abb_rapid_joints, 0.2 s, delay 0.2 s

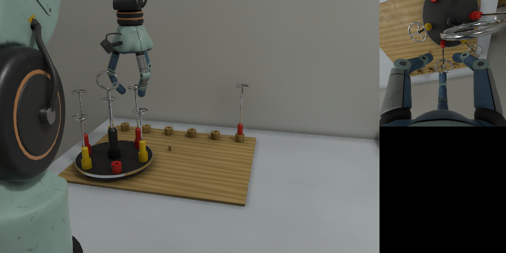R joints -8 23 95 -2 52 -39, 500 70 189, 2 0 -100, 68 74 1, 46, tips 0 -31 147, 27 15 147, -27 15 147. Torso joints 273. Base. Camera -269 -257 423, 90 22 -38, 24 -97 -1
MoveAbsJ [-7.9,23.5,95.4,-1.6,52.3,-38.5], vmax, fine, tool0;
g_MoveTo 45.6;
Set_thumb [0.0,-30.8,147.1];
Set_index [27.0,15.3,147.2];
Set_middle [-26.5,15.2,147.1];
Set_torso [272.7];
Set_base [0.0,0.0,0.0];

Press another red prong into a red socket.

MoveAbsJ [-8.0,22.4,94.3,-1.5,54.5,-38.5], vmax, fine, tool0;
g_MoveTo 43.6;
Set_thumb [0.0,-27.5,146.6];
Set_index [24.5,14.0,146.6];
Set_middle [-23.9,13.3,146.6];
Set_base [-0.1,0.1,0.0];
